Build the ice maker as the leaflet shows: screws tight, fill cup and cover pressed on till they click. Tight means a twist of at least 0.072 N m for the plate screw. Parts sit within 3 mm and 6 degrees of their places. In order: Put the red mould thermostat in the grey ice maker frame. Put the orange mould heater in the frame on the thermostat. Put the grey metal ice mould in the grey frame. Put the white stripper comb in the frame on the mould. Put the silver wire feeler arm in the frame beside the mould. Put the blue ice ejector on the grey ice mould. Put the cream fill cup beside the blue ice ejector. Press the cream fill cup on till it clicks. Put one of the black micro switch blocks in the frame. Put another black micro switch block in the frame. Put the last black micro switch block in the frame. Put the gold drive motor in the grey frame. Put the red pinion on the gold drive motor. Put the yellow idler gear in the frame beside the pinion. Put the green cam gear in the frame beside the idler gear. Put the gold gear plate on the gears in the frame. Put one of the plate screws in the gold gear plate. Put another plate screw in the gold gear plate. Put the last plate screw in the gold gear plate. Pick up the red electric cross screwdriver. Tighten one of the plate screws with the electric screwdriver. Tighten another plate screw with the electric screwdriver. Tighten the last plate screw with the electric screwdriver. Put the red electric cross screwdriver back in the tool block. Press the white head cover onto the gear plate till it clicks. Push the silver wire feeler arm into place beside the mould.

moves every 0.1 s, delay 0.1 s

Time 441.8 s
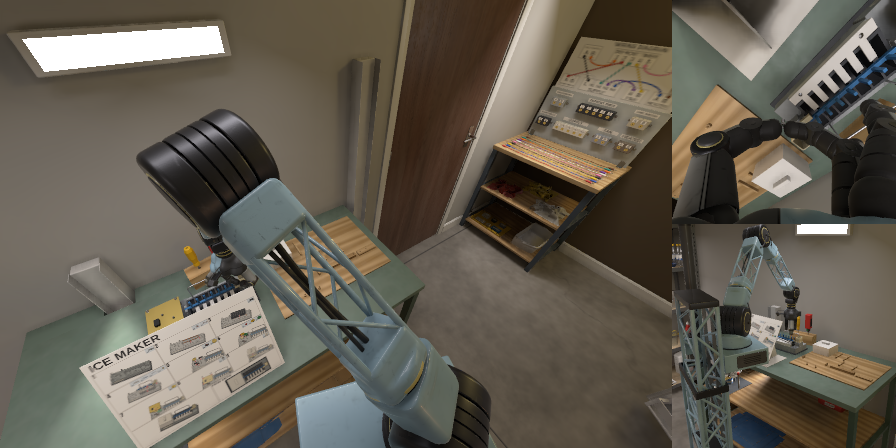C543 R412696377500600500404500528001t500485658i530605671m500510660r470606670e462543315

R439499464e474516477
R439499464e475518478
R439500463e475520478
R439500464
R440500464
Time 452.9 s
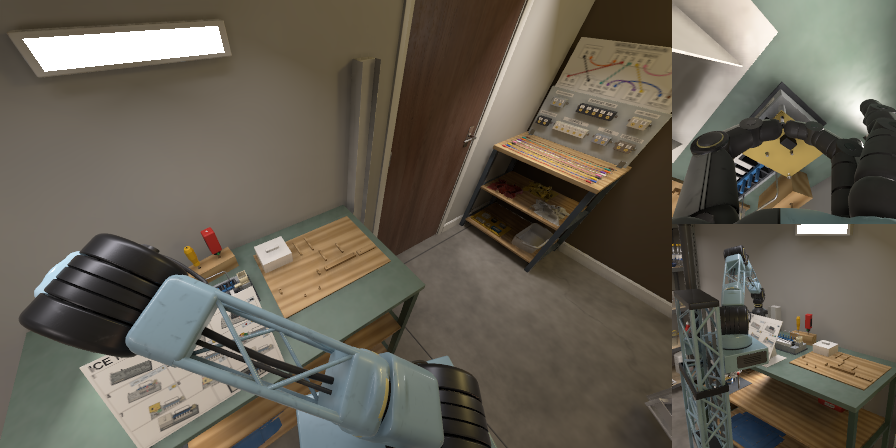C543 R349706340495600504404494528001t500486658i530605671m500510661r470605671e434568292

R500503501
R500503501
R501502500
R501501500
R501501500
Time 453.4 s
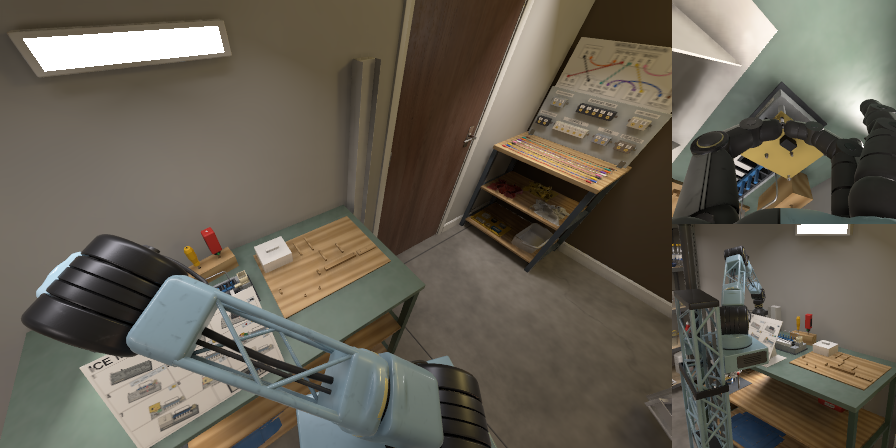C543 R349707340495600504404494528001t500486658i530605671m500510661r470605671e434569292

hold
R501501499
hold
hold
hold
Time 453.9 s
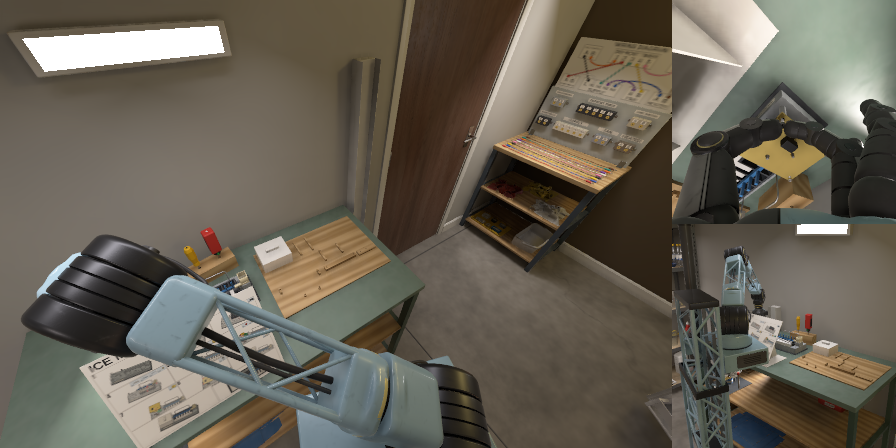C543 R349708340495600504404494528001t500486658i530605671m500510661r470605671e434569292

hold
R500502500
R500504500
R501505501
R501500500
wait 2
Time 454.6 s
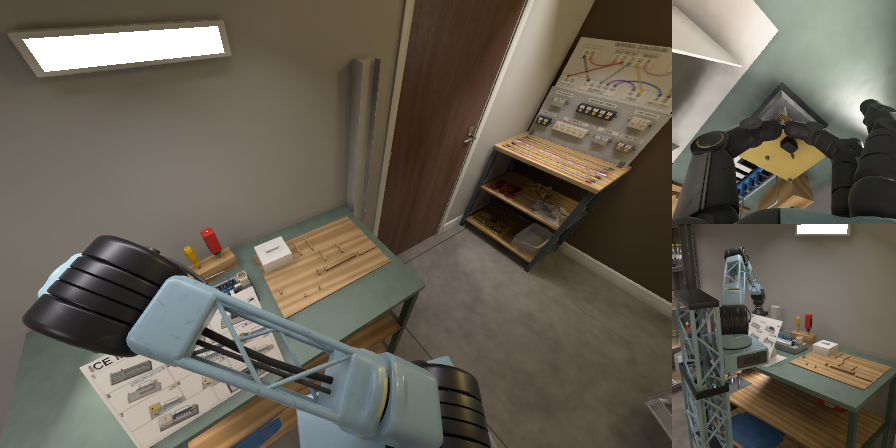C543 R349708340495600504404494528001t500486658i530605671m500510661r470605671e434569292

hold
hold
hold
R500497500
R501494500
R500493501
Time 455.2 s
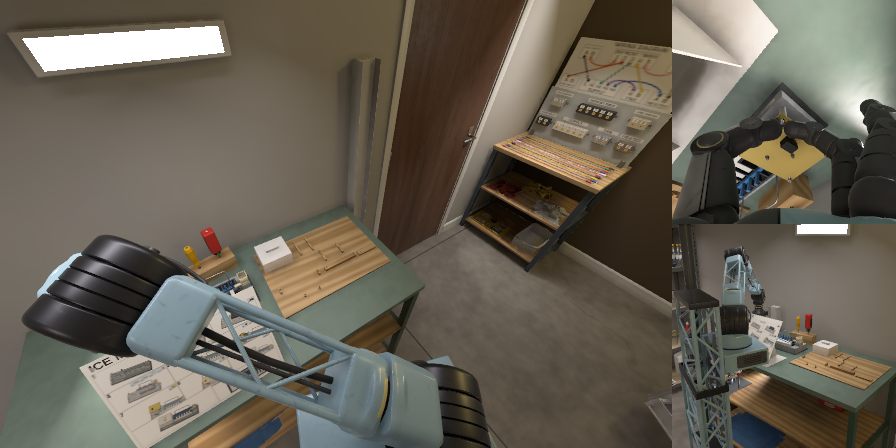C543 R349708340495600504404494528001t500486658i530605671m500510661r470605671e434569292

R501494500
hold
hold
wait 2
R499501501500500501500
R498503501499500502500
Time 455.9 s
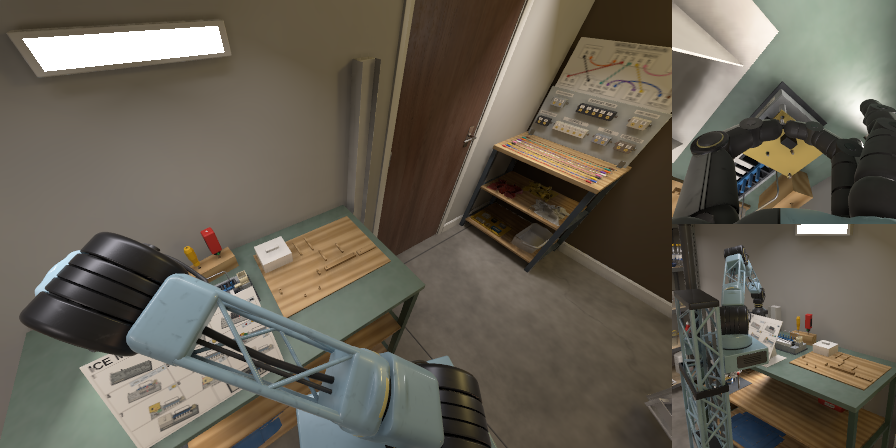C543 R349706340495600504404494528001t500486658i530605671m500510661r470605671e435568292

R499504501
R500503500
R501502499
hold
hold
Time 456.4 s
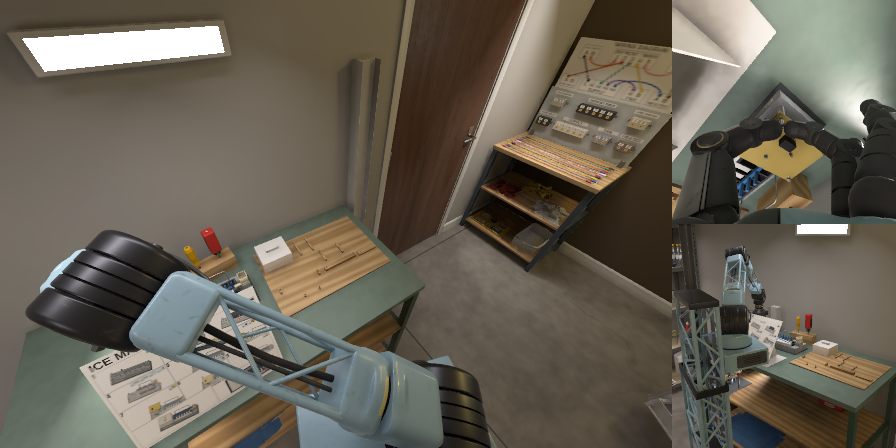C543 R349707340493600503404493528001t500486658i530605671m500510661r470605671e435568293

R501500500
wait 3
R500501500
R500503500
R501505500
R500500500
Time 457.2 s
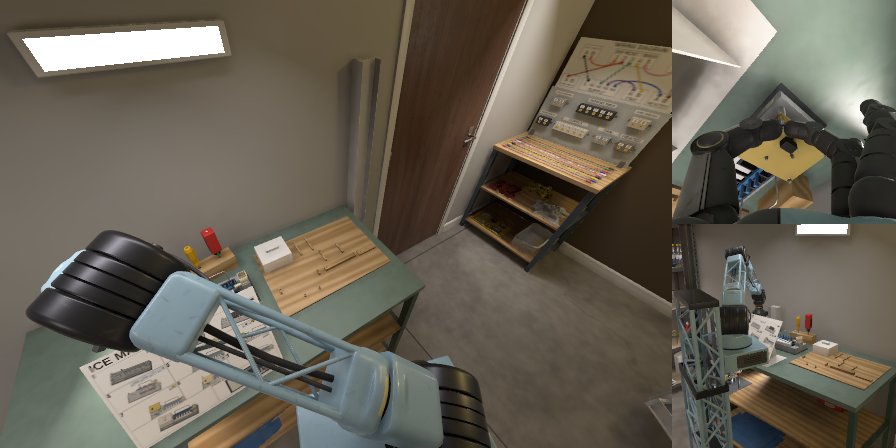C543 R349708340493600503404492528001t500486658i530605671m500510661r470605671e434569293

R501499500
hold
hold
hold
hold
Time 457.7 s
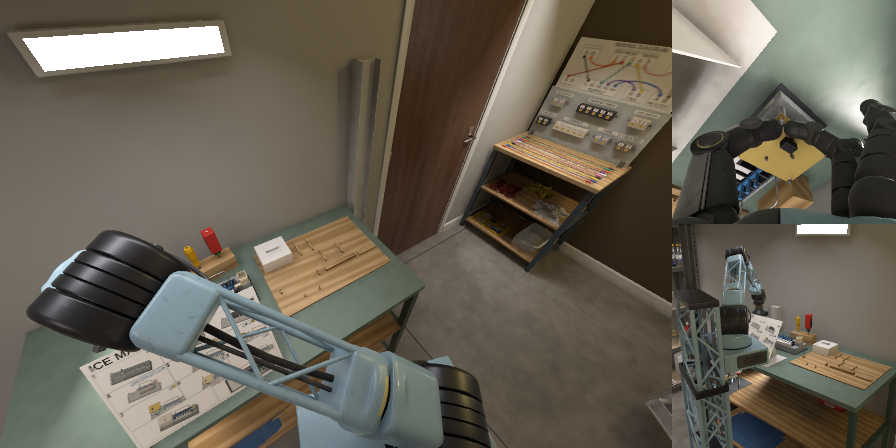C543 R349708340493600503404493528001t500486658i530605671m500510661r470605671e434569293

R501497500
R501494500
R500493500
R500495500
hold
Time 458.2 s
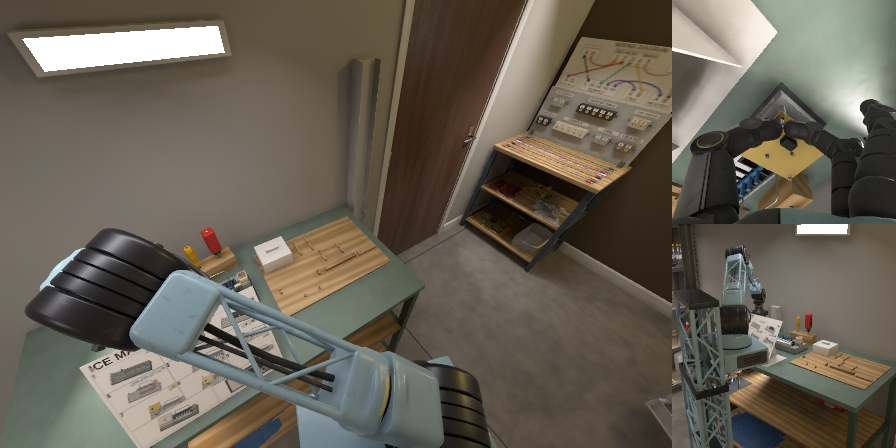C543 R349707340493600503404493528001t500486658i530605671m500510661r470605671e435568293

hold
hold
R500500500499500502500
R501500500498500505500
R502500501498501506500
R502501501
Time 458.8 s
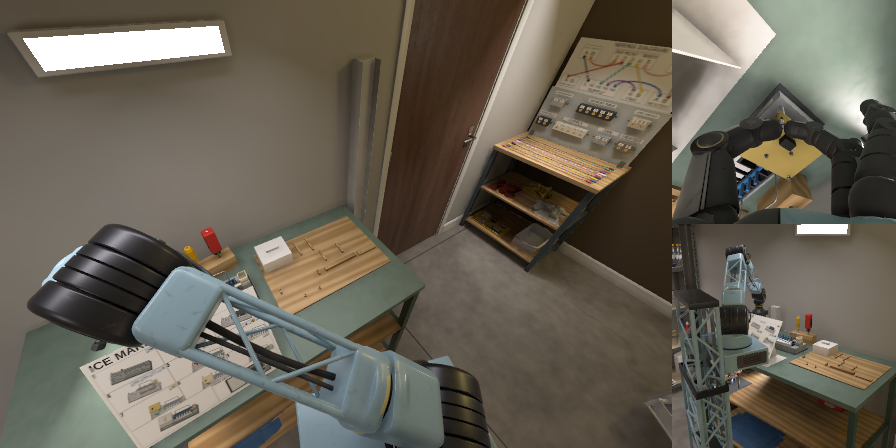C543 R349706340490600502405490529001t500486658i530605671m500510661r470605671e436566295

R500502499500500501500
R500503500
R501502500
R501502501
hold
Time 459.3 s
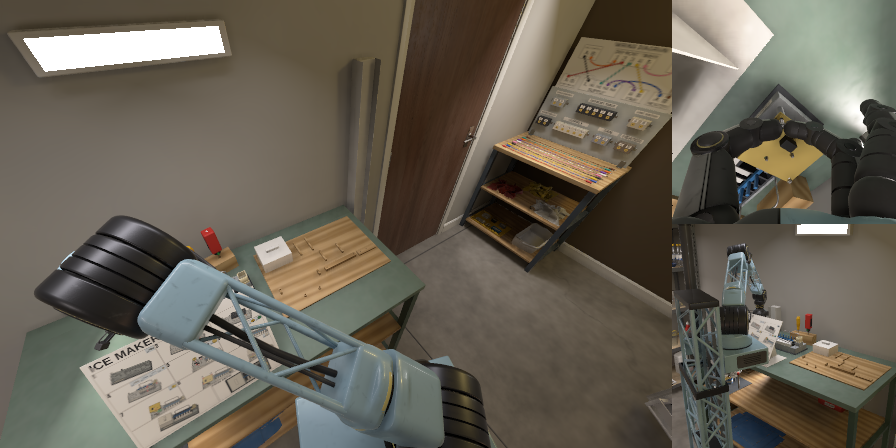C543 R349707340487599501405487529001t500486658i530605671m500510661r470605671e437565296

R500501500
hold
R500500500
hold
hold
hold
hold
R500500500
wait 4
R501500500500499501500
R501501500
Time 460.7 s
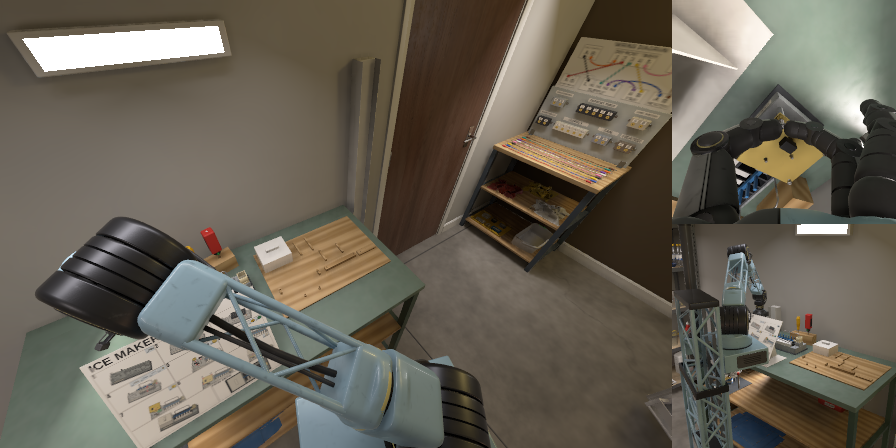C543 R349708340487599501405487529001t500486658i530605671m500510661r470605671e437566296

hold
R499500500
R499500500
R499500500
hold
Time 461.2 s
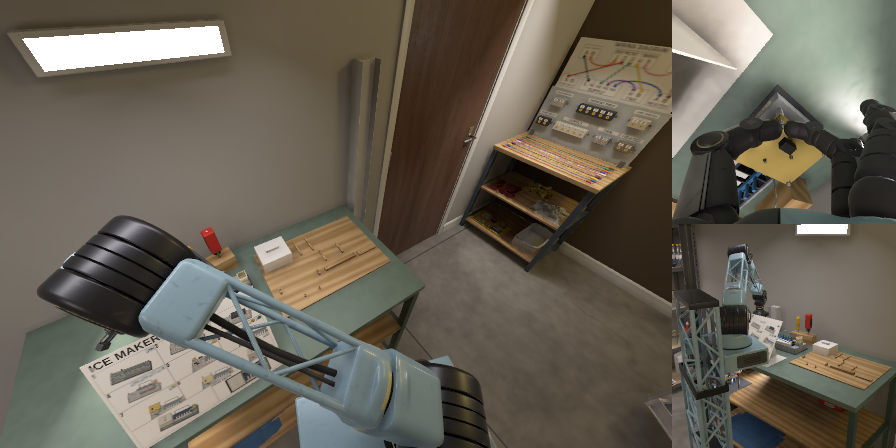C543 R349708340487599501405487528001t500486658i530605671m500510661r470605671e437566297

hold
hold
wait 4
R499500500
hold
hold
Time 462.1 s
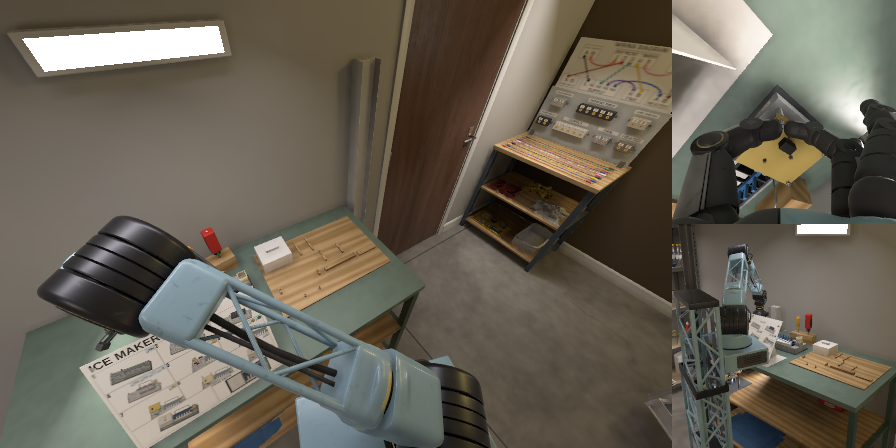C543 R348708340486599501405487528001t500486658i530605671m500510661r470605671e437566297

hold
R501499501
hold
R501499500
hold
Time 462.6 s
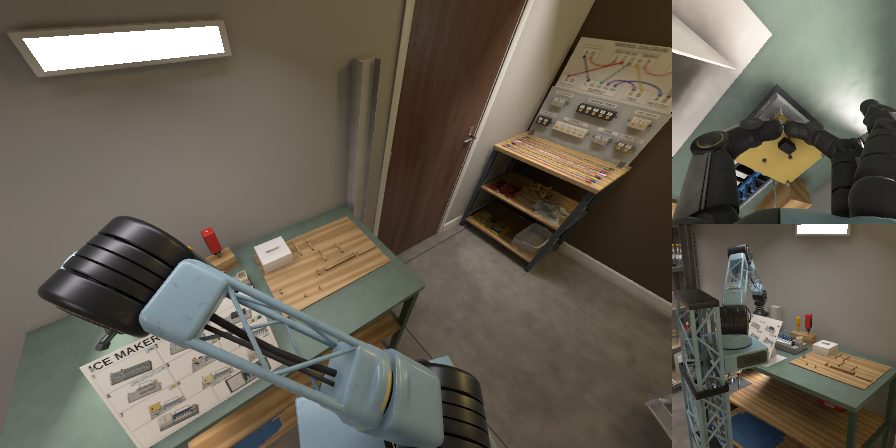C543 R348708340486599501405487528001t500486658i530605671m500510661r470605671e437566297

hold
R501500500
R501501500
R501501500
R501501500
R501501500
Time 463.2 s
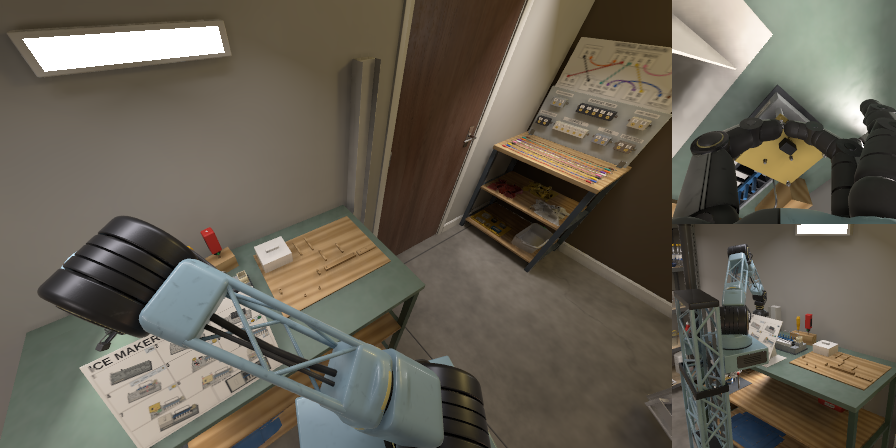C543 R348708340486599501405487528001t500486658i530605671m500510661r470605671e437566297

R501501500
R501502500
hold
R501502500
hold
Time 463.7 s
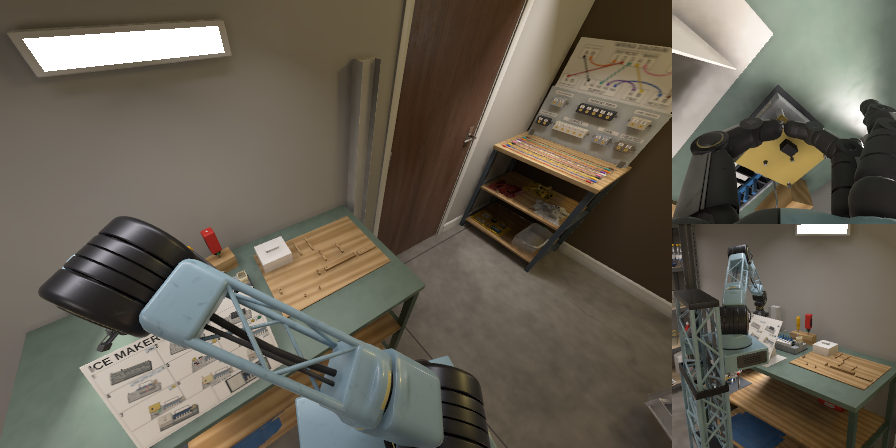C543 R349709340486599501405487528001t500486658i530605671m500510661r470605671e437566297

R501501500
R500501500
hold
hold
Rt500503498
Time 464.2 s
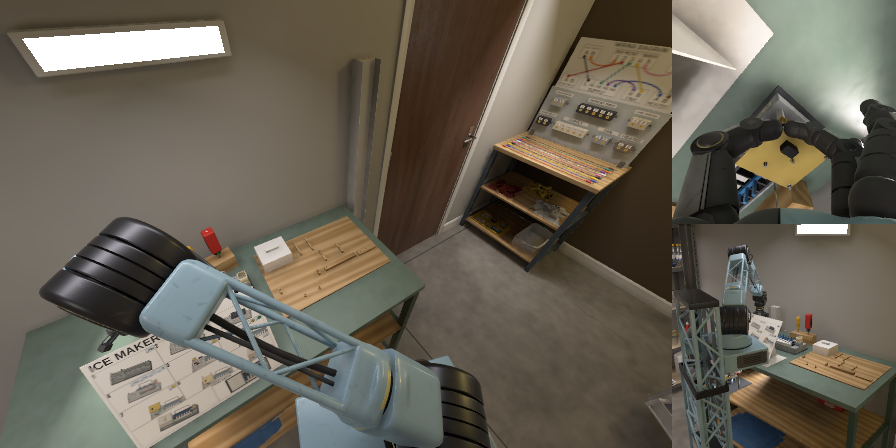C543 R349710340487599501405487528001t500486658i530605671m500510661r470605671e436567297

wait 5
Rm500497498
Rt500501499m500499499
Rt500499500m500501500
hold
hold
Rt500497500i500505497m500504500r500505497
Rt500495500i500511493m500506499r500512492
Rt500496500i500512492r500515490
Rt500498500i500511493r500513490
Ri500508494r500509493
Ri500507494
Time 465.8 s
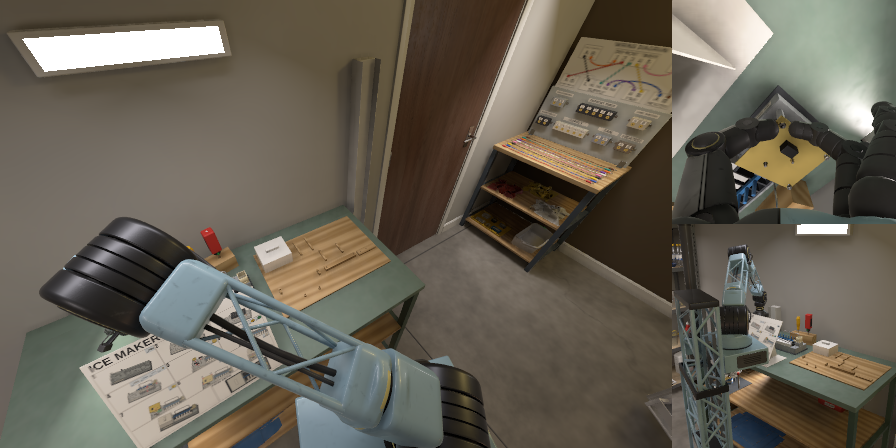C543 R349710340486599501405487528012t500481657i530619662m500516660r470620661e436567297

Rr500503497
Ri500504497
hold
Rr500501499
R501496500
